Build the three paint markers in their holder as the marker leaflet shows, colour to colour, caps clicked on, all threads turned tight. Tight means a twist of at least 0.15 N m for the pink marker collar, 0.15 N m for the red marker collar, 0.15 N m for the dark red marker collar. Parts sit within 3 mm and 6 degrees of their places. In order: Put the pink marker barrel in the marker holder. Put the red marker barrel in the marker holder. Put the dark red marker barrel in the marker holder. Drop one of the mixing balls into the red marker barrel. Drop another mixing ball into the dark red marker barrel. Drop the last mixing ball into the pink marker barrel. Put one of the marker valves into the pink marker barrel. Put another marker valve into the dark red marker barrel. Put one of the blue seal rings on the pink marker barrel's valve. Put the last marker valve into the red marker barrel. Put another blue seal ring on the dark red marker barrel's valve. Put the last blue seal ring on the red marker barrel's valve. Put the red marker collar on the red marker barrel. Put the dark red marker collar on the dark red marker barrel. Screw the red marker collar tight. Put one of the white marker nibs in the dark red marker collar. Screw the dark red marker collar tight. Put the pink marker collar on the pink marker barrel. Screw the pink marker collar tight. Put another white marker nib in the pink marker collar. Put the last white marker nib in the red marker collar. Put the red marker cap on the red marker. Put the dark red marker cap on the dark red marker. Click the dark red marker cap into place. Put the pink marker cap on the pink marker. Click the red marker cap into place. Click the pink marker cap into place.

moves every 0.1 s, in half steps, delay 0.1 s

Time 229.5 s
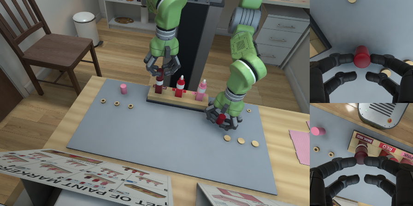C549 R512603380499600503598500519009t518486631i518511631m482511631r482489631e501559453 L569636350500600500578500437023t518520631i518481630m482485630r482516630e590572424

R502504502t501504500i500495500m500495500r500505500
R502508502t500504500i500496500m500495500
R500512500t500504500
R500516500t500504500m500497499
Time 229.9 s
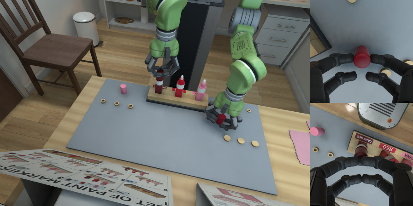C549 R512604381499600503598500519000t519491631i518506631m482507631r482494631e501560453 L569636350500600500578500437023t518520631i518481630m482485630r482516630e590572424

R500522502t500504500
R499528506t500500499i500498500m500496498r500504498
R499532506t500501499i500495498m500493495r500507495
R497536505t500503499i500492498m500490494r500510494
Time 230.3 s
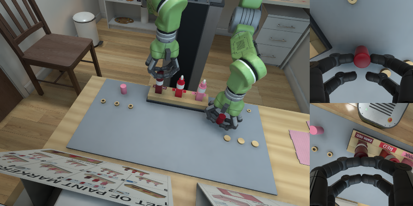C549 R512605380499600502598501519000t519493629i518506628m482506632r482493632e501560452 L569636350500600500578500437023t518520631i518481630m482485630r482516630e590572424

Rm500490494r500510494
hold
hold
hold
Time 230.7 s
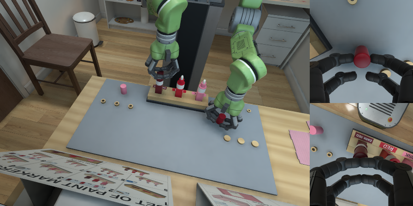C549 R512606380499600502598501519000t519493626i518504626m482506631r482494631e501560452 L570636350500600500578500437023t518520631i518481630m482485630r482516630e590572424

R496512507 L498478498
R496492507m500491495r500509495 L498452500
R497472505t500498503i500501502m500498497r500502497 L493424503
R497456503t500489502i500513502m500511499r500489499 L483406513
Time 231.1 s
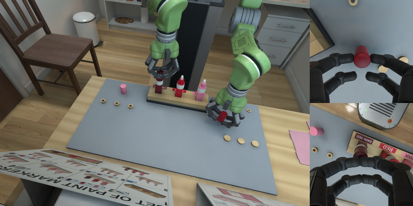C549 R512605380499600504598500519000t519492629i518504629m482506631r482494631e501560452 L569630350500600500578500437023t518520631i518481630m482485630r482516630e590572424

R493448505t500482501i500521501m500520500r500480500 L463396529500502500500
R482458508t500484501i500520501m500519501r500481501e497468503 L443400545e492488500
R457488509i500513501m500513501 L429408552
R430522511498500500500 L421414552
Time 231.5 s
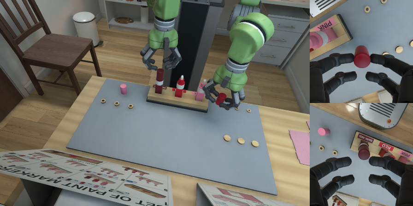C549 R509596381499600502598500519031t519475631i518523630m482523631r482477631e501555453 L561609356500600499578499437023t518520631i518481630m482485630r482516630e588570425

R411552513 L416420555
R402564515498500500500 L416422557
R402572517 L415426561
R406576516498500502500 L417438561
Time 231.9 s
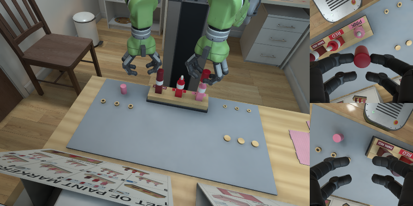C549 R491607383500600502598499519037t519473631i518526631m482526631r482474631e498558457 L544593367500600499578499437023t518520631i518481630m482485630r482516630e584561427

R419582515 L427464553
R432584511498500502500 L444494541
R457572507 L466520523
R481552502498500502500 L486532509
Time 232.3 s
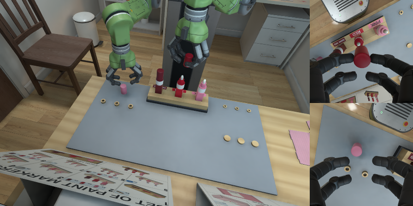C549 R475623386501600501598499519037t519473631i518526631m482526631r482474631e497564459 L530588377501600500578499437023t518520631i518481630m482485630r482516630e580553428

R498526502 L499526504
R502508502 Le510468508
hold
Le506458508
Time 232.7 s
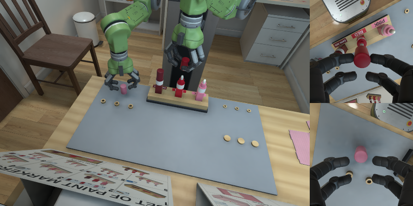C549 R474628386500600500598500519037t519473631i518526631m482526631r482474631e497565459 L529592377500600500577500437023t518520631i518481630m482485630r482516630e580557429

Le507458506
Le507458506
Le506458508
R502500500 L502500500
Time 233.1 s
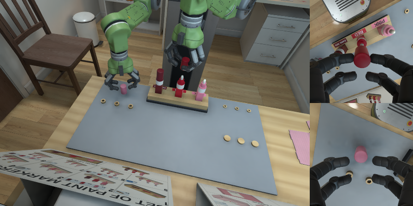C549 R474628386500600500598500519037t519473631i518526631m482526631r482474631e497565459 L529592377500600500577500437023t518520631i518481630m482485630r482516630e580557428

Le506458508
L502500500
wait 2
L502512502499500496500
R500502500 L500526502497500493500e500506502
R500518500 L500538502e505508505
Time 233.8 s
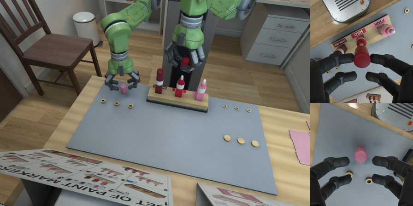C549 R474628386500600500598500519037t519473631i518526631m482526631r482474631e497565459 L529593377501600500577499437023t518520631i518481630m482485630r482516630e580557428

R500534500500498500500t500504500i500497500m500497500r500503500e500504498 L500544502e506514508
R502536500t500507500i500495500m500495500r500505500e498508498 L502544502e505510505
R502526500t500506500i500495500m500495500r500505500 L502534500
R502514500i500495500m500495500r500505500 L503524503
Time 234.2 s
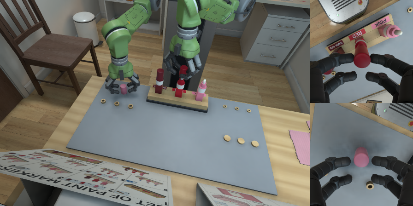C549 R474634386500600501598500520031t519477631i518524631m482524631r482476631e497566459 L529602377503600499577497437023t518520631i518481630m482485630r482516630e580559429

Ri500496500m500496500r500504500 L502516500
Rt500501500
Rt500499499i500498499m500498499r500502499e500498500 Le500510500
Rt500501498i500495497m500496497r500505497
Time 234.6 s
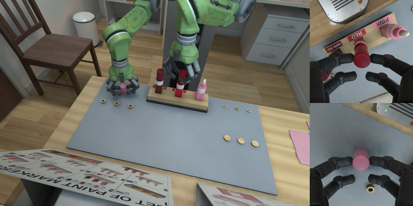C549 R474636385500600500598500520024t519480631i518520631m482519631r482481631e497567458 L529606377503600499577497437023t518520631i518481630m482485630r482516630e581560430

Rt500503497i500492496m500493496r500507496
L502500502
Rt500506498i500492497m500494498r500506498 L502508502
Ri500492498 L502514502t500499499i500501500
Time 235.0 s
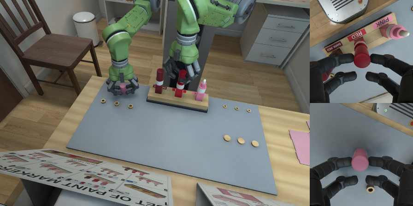C549 R474636385500600500598500520022t519479629i518518629m482513627r482487627e497567459 L529606377503600499577497437023t518520631i518481630m482485630r482516630e581562430

Rt500507499m500497500r500503500 L500512500
Rt500505499i500493498m500500501r500500501 L502508502t500501500i500499500
Rt500503499i500495498m500502502r500498502 L502504502t500502500i500499500m500498500r500502500
Rt500502499i500495498m500503502r500497502 Lt500503500i500498500m500497500r500503500
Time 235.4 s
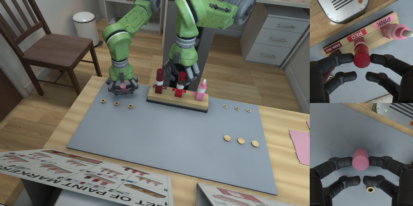C549 R474636385500600500598500520021t519481630i518518631m482510627r482490627e497567459 L529608377503600499577497437024t518520631i518480631m482485630r482516630e581563430

Ri500496499m500503502r500496502 Lt500503500i500497500m500496500r500504500
Rt500502499i500497499m500503501 L502496500t500503500i500496500m500493500r500506500
Rr500497501 L502484500t500501500i500498500
Rt500501500m500502501 L502474500
